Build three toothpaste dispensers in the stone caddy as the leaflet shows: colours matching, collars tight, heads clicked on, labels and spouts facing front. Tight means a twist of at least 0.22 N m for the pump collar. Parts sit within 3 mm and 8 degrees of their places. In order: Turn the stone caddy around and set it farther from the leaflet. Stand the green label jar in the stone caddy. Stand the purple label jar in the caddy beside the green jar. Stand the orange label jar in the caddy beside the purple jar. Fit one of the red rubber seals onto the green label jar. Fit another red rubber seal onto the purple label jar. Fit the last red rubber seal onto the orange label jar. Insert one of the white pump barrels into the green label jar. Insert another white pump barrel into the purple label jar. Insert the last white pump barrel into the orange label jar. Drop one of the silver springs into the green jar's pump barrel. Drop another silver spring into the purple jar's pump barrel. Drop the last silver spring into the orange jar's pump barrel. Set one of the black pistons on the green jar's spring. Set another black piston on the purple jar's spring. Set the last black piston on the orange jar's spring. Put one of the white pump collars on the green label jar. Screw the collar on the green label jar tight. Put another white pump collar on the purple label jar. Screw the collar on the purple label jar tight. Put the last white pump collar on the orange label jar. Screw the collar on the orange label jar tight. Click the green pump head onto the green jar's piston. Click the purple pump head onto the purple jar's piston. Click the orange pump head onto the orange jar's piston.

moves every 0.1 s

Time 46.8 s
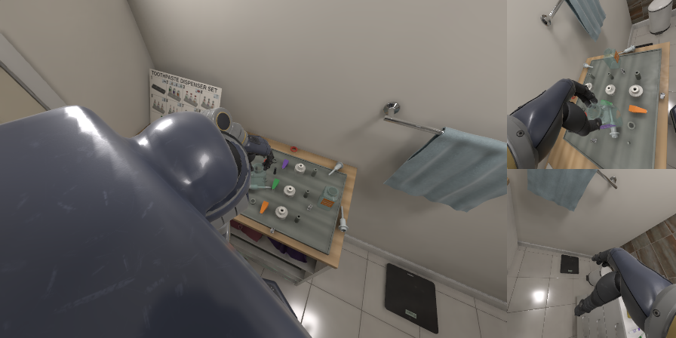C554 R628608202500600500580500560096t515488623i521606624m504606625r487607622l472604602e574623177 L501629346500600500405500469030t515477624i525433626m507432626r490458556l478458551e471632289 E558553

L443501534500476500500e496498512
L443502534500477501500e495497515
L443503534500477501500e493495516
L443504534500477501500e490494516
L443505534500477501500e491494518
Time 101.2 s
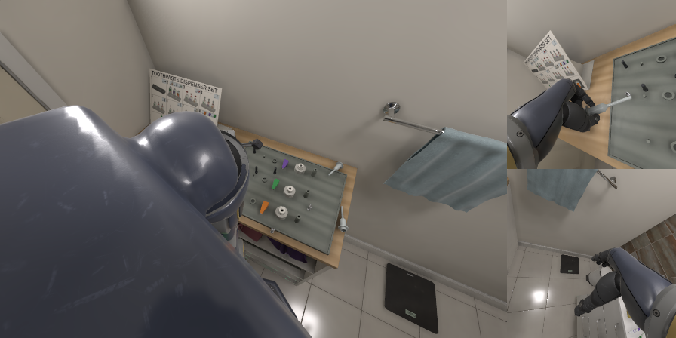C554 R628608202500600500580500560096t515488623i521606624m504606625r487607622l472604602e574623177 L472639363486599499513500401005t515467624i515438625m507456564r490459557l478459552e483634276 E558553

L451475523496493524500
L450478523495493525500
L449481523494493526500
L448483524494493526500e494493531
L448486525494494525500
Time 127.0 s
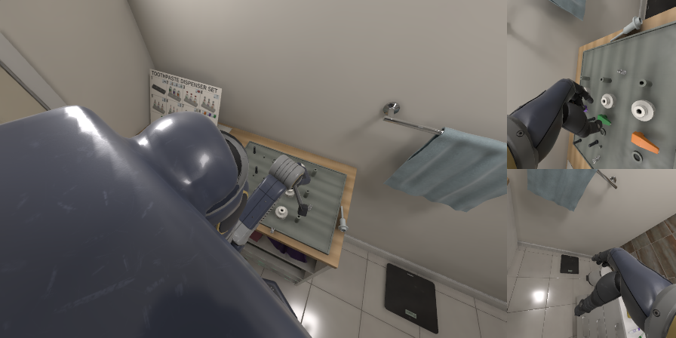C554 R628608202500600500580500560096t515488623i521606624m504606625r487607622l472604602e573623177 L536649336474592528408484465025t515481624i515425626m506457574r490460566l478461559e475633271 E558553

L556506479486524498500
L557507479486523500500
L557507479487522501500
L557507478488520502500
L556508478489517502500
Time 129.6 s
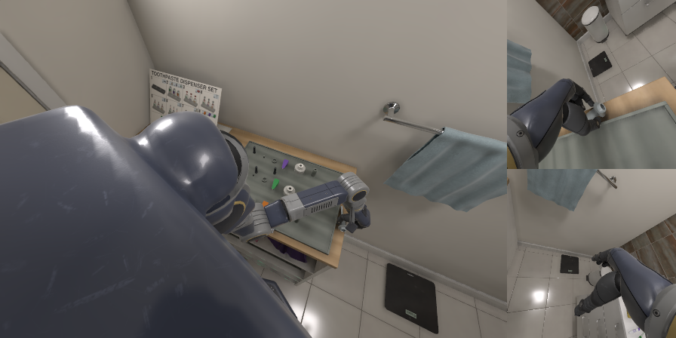C554 R628608202500600500580500560096t515488623i521606624m504606625r487607622l472604602e573623177 L586674310481598510406479528014t515475624i515435625m506457573r490460565l479461559e498630295 E558553

Lt500501501i500497501m500500501r500500501l500500501
hold
hold
hold
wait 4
Lt500494500i500505500
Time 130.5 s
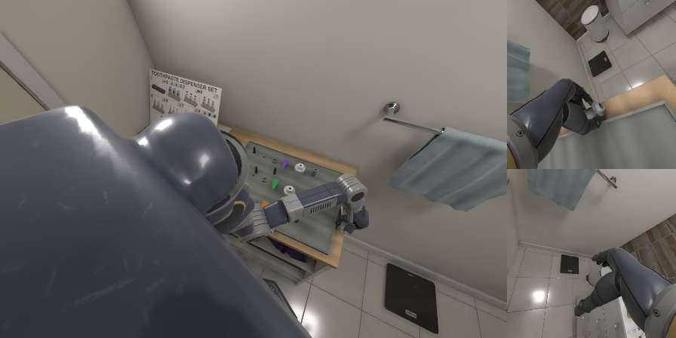C554 R628608202500600500580500560096t515488623i521606624m504606625r487607622l472604602e573623177 L585675310481598510406479528016t515475625i516432625m506457574r490460566l479461560e498630295 E558553

hold
Lt500494500i500505500
Lt500495500i500506500
Lt500495500
Lt500497499i500503499
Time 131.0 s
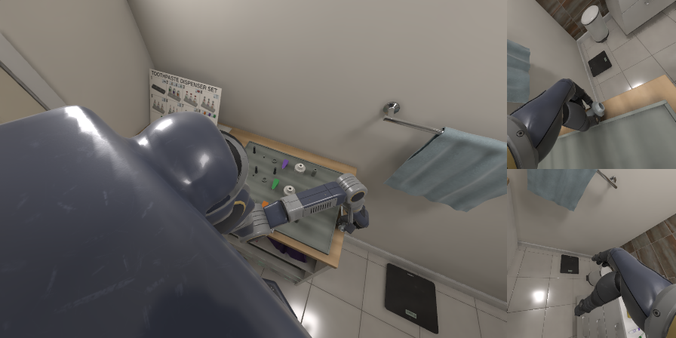C554 R628608202500600500580500560096t515488623i521606624m504606625r487607622l472604602e573623177 L585675310481598510406479528007t515469625i515438626m506457574r490460566l479461560e498630295 E558553

Lt500493497i501507497m500500498r500500498l500500498
Lt501489496i502510496m500500497r500500497l501500497
Lm500500497r500500497
Lm500500497r500500497l501499497
Lm500500497r500500497
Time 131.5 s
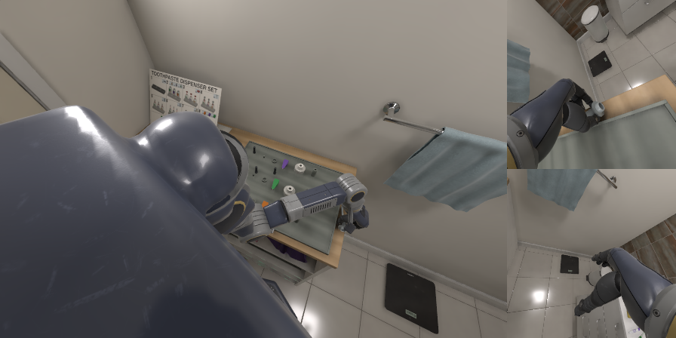C554 R628608202500600500580500560096t515488623i521606624m504606625r487607622l472604602e573623177 L585675310481598510406479528005t515468624i516439625m506456571r490460563l479461557e498630295 E558553

Lm500500497r500500497l500500498
Lm500500497r500500497l500500498
L498490500
L496475501499498500500m500500497r500499497l500499498
L486465507496492500500
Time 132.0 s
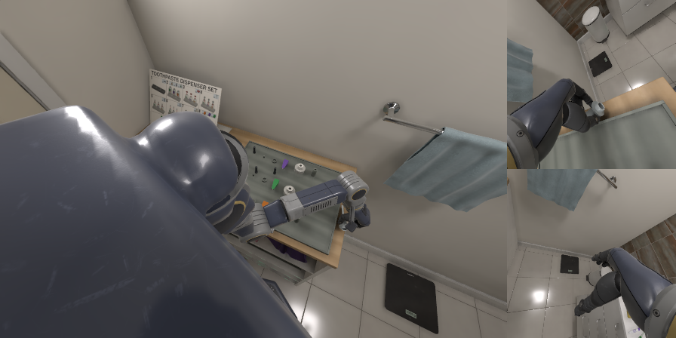C554 R628608202500600500580500560096t515488623i521606624m504606625r487607622l472604602e573623177 L585670310481598509406480527005t515468624i516439625m507456567r490460559l479460553e498630295 E558553

L469462515492485501500m500500497r500499498l500499498
L455465521488479500500
L448471524486476500500
L445476525485474499500m500499499r500499499l500499499
L443479525485472497500
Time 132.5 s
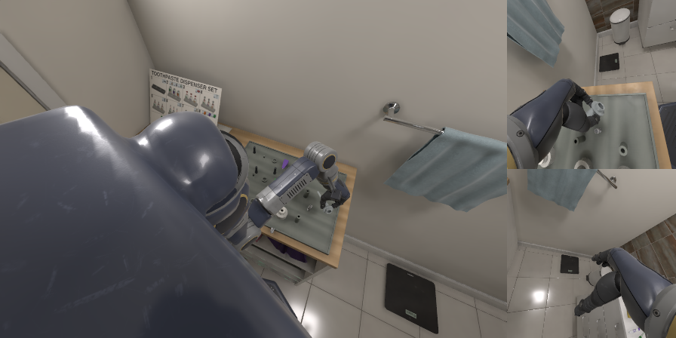C554 R628608202500600500580500560096t515488623i521606624m504606625r487607622l472604602e573623177 L562652320485597481402483493006t515468624i516439625m507456563r490459557l478458551e489633290 E558553

L442482525485470495500
L441483526484469494500
L440484525484468492500
L439485525485467489500
L438487524487467487500
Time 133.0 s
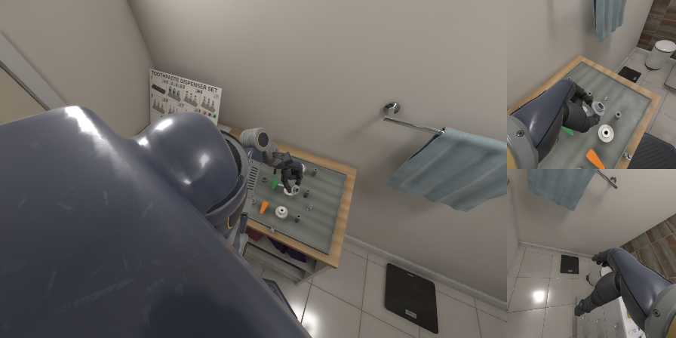C554 R628608202500600500580500560096t515488623i521606624m504606625r487607622l472604602e573623177 L531642333520587455420488441006t515468624i516439625m507455563r490458556l478458551e483634279 E558553

L438488523489466486500
L439488522490466484500
L439489521492466483500
L439490521495466482500
L439490520497466482500
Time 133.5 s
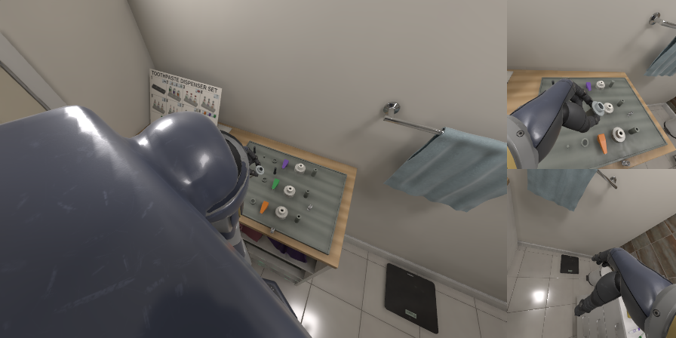C554 R628608202500600500580500560096t515488623i521606624m504606625r487607622l472604602e574623177 L500635346571565472469493405006t515468624i516439625m507455563r490458556l478458551e485634274 E558553

L440491519499467482500
L441491519501469483500
L442492519503470484500
L443492520505470485500
L443493520506472487500
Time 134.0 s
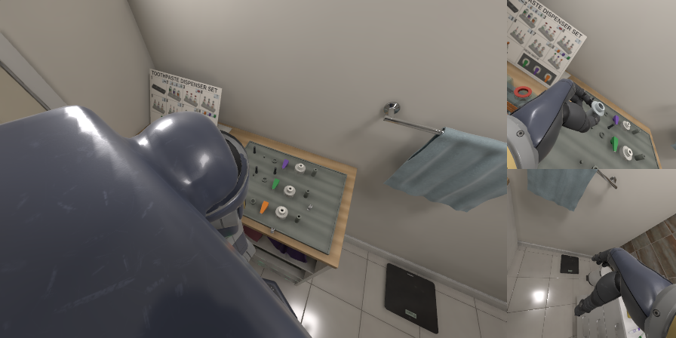C554 R628608202500600500580500560096t515488623i521606624m504606625r487607622l472604602e574623177 L468629360589538524527497404006t515468624i516439625m507455563r490458556l478458551e486634277 E558553

L443494520507474488500
L444494520507477490500
L445495521507480492500
L451498520505485495500
L461502517502493498500
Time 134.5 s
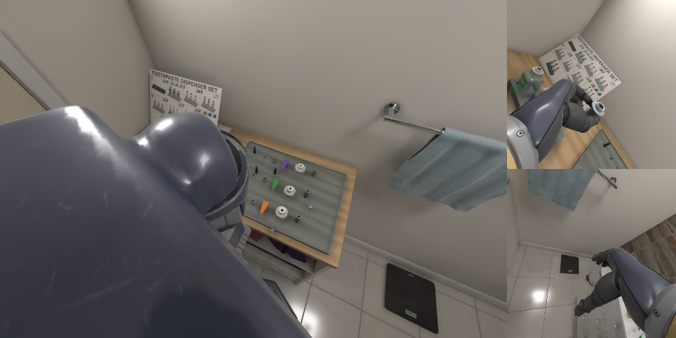C554 R628608202500600500580500560096t515488623i521606624m504606625r487607622l472604602e574623177 L438625372577517561562500421006t515468624i516439625m507455563r490458556l478458551e483633289 E558553

L475502511e485496524
L489501504
hold
L500499499
hold
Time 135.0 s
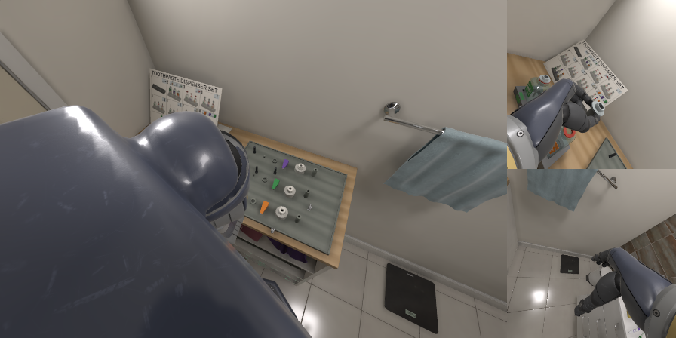C554 R628608202500600500580500560096t515488623i521606624m504606625r487607622l472604602e574623177 L432626375577517562563500422006t515468624i516439625m507455563r490458556l478458551e479632295 E558553

L500501500t502490497r499499500
L500504499499500502500
L500511498
L500521499
L499528499
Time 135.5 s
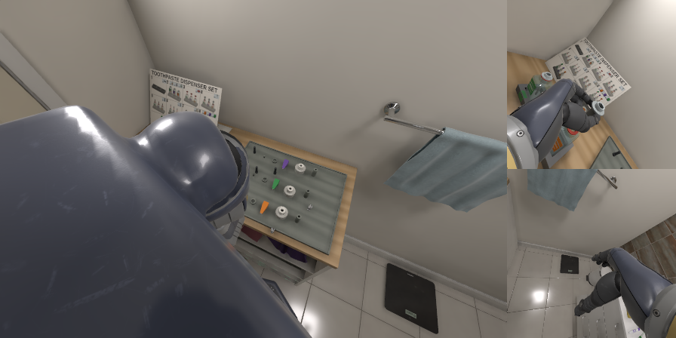C554 R628608202500600500580500560096t515488623i521606624m504606625r487607622l472604602e574623177 L432631375576519562563500422006t516468624i516439625m507455563r490457556l478458551e480632294 E558553

L499529499
L499525499
L499518499
L499513499
L499511500
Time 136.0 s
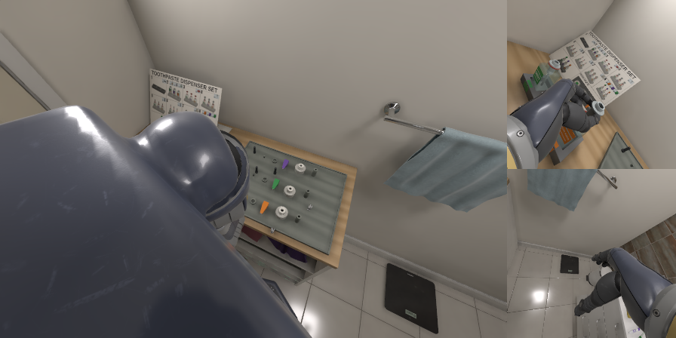C554 R628608202500600500580500560096t515488623i521606624m504606625r487607622l472604602e574623177 L432643375576519562563501422006t516468624i516439625m507455563r490457556l478458551e480632294 E558553

L499511500
L499510499
L500507499
hold
hold
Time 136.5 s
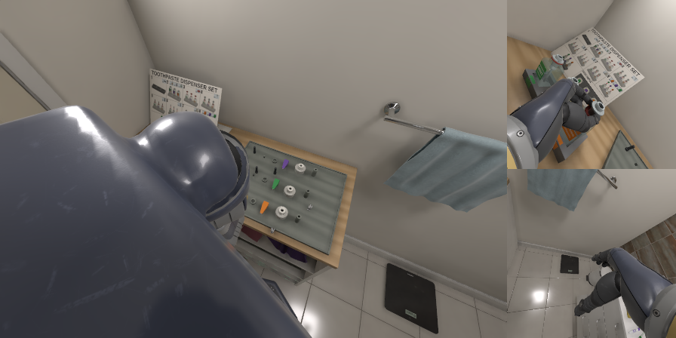C554 R628608202500600500580500560096t515488623i521606624m504606625r487607622l472604602e574623177 L432648375576519562563501422006t516468624i516439625m507455563r490457556l478458551e480632294 E558553

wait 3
L499500499
hold
L499500499
hold
hold
L499500499500499500500t500495499i500505499
Lt501500500i500501500
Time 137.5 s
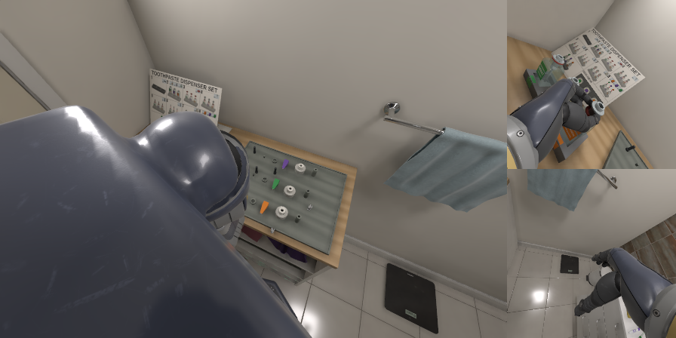C554 R628608202500600500580500560096t515488623i521606624m504606625r487607622l472604602e574623177 L432648375576519563564501423007t516468624i516438625m507455563r490457556l478458551e480632294 E558553

Lt500502500i500499500
L499499499500501500500t500503500i500498500
Lt500503500i500496500
L500497499500500500500t500507500i500492500m500500502r500501502l500501501
L502487499499501501500t500510500i500490500m500500504r500502504l501503503
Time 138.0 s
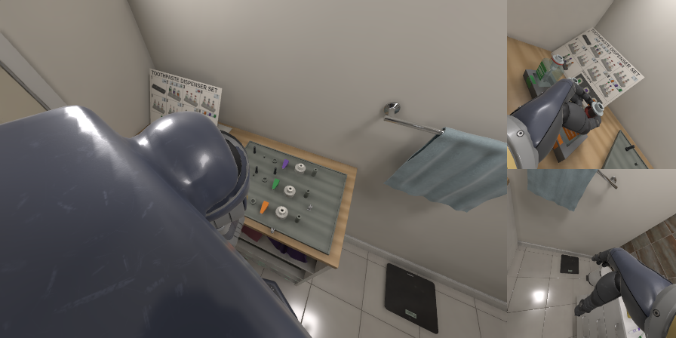C554 R628608202500600500580500560096t515488623i521606624m504606625r487607622l472604602e574623177 L432647374576520562563500422017t516475624i516431625m507455564r490458557l478459551e480632293 E558553

L506475498498505502500t499508500m500500506r500501503l501503505
L515465495496512506500i499496500m500500506r500501506
L522461492494517510500m500500506l500500505
L524467491494515509500m500501505r500501505
L521476492496511506500r500500502
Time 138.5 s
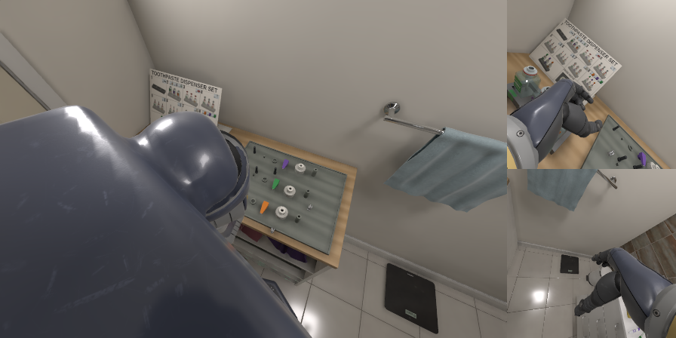C554 R628608202500600500580500560096t515488623i521606624m504606625r487607622l472604602e574623177 L443630370584535541544500410025t515481624i515426625m507456573r490460565l478461558e479632296 E558553

L513487495r500500502l501500501
L504496498500502501500l501500501
hold
hold
R499499499 L498499499
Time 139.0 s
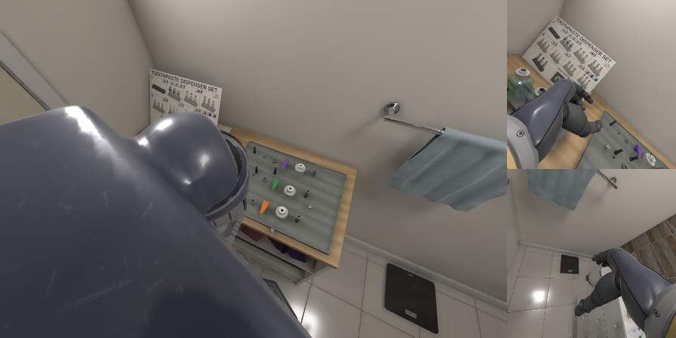C554 R628608202500600500580500560096t515488623i521606624m504606625r487607622l472604602e574623177 L445628370585537538541500409025t515481624i515426625m507457574r490460566l479461560e479632296 E558553

R499494499e500494500 L499494499e499494500
R499486499e499486500 L499486499e500486500
R499480499e500480500 L499480499e500480500
R499478499e501479500 L499479499e499479500
R499480499e499480500 L499481500e500480500
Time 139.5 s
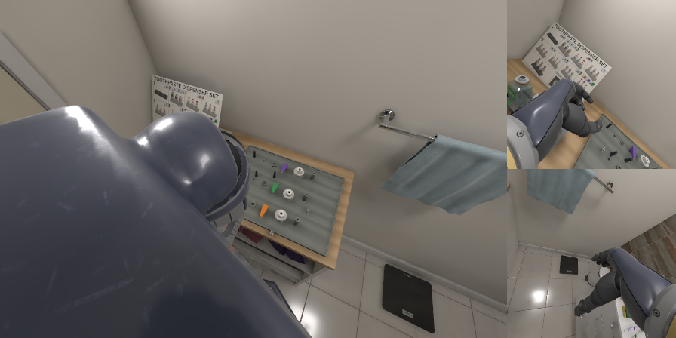C554 R628607202500600500580500560096t515488623i521606624m504606625r487607622l472604602e574624177 L445628370585537538541500409025t515481624i515426625m507457574r490460566l479461560e478633296 E558553

R499486499e498486501 L499486500e500485500
Re498494501
hold
hold
hold
hold
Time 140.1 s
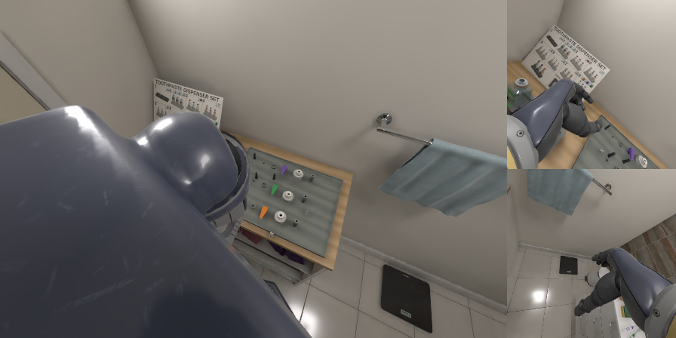C554 R628608202500600500580500560096t515488623i521606624m504606625r487607622l472604602e574623177 L445628370585537538541500409025t515481624i515426625m507457574r490460566l479461560e478632296 E558553

B498505506
B493515520
B486527537
B481536551
B477543560
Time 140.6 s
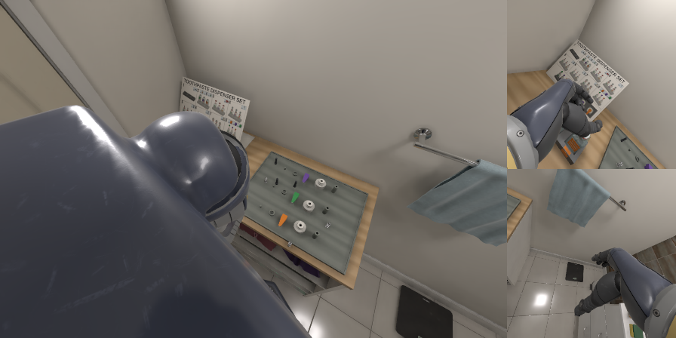C554 R627608203500600500580500560096t515488623i521606624m504606625r487607622l472604602e573624174 L444628370585537538541500409025t515481624i515426625m507457574r490460566l479461560e481632295 E558553

B476545563
B477543560
R502501496 B481536551
B486526538
B493514521
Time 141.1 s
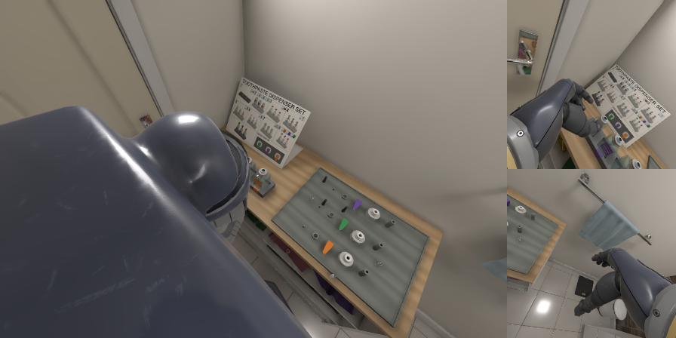C554 R629608201500600500580500560096t515488623i521606624m504606625r487607622l472604602e576623175 L446629369585537538541500409025t515481624i515425625m507457574r490460566l479461560e482632294 E558553

hold
hold
hold
hold
hold
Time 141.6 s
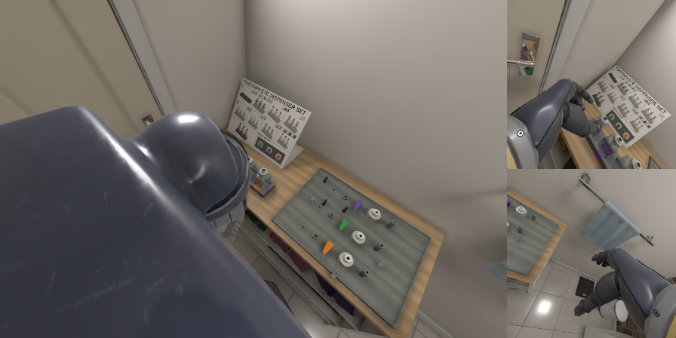C554 R628609202500600500580500560096t515488623i521606624m504606625r487607622l472604602e573623178 L445628370585537538541500409025t515481624i515425625m507457574r490460566l479461560e478632296 E558553

hold
hold
hold
hold
R500500499
